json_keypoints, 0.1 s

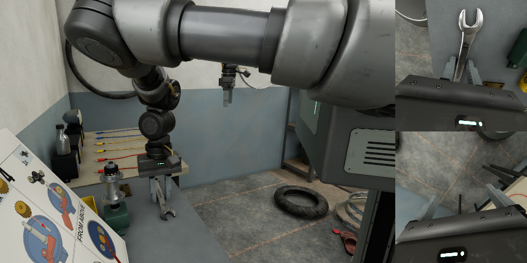R 395 -495 1008, 0 0 -100, 0 100 0, 110. L 486 55 812, 0 0 -100, 80 59 0, 27. Camera 231 547 1146, 28 -92 -26, -96 -29 1
{"right": {"points": [395.5, -494.8, 1128.2, 395.4, -559.7, 1008.1, 395.5, -429.7, 1008.2]}, "left": {"points": [486.2, 54.2, 932.1, 504.8, 68.5, 812.1, 467.1, 40.7, 812.1]}}

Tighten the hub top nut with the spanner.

{"right": {"points": [395.6, -495.0, 1128.1, 395.4, -559.9, 1008.1, 395.7, -429.9, 1008.1]}, "left": {"points": [486.4, 54.1, 931.5, 509.5, 71.6, 811.5, 462.8, 37.3, 811.5]}}
